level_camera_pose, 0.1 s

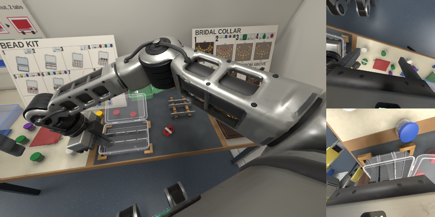R -198 409 194, 35 94 5, -13 0 99, 2. L -382 262 95, 0 100 0, -98 0 -21, 110. Base. Head -23 49. Camera 434, 0 75 66, 100 0 0
R451602298535594505487500599002 L404565274500600500402500479110 B500500500 E500500

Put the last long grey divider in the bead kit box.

R451602298535594505487500599016
